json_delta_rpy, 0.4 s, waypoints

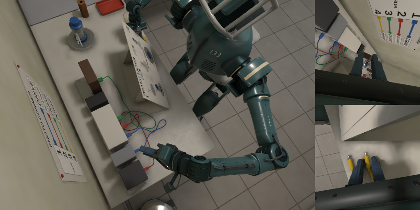R 184 -397 19, 4 25 -97, 99 -14 0, 20. L 567 206 351, 43 -72 -55, 21 -52 83, 19. Base. Camera 643 289 1134, -26 -23 -94, -80 59 7

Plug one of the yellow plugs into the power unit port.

{"right": {"position": {"x": -0.3, "y": 0.2, "z": -4.5}}, "left": {"position": {"x": 0.0, "y": 0.1, "z": 0.0}}, "base": {"forward": 0.0, "left": -0.1, "turn_left": 0.0}}
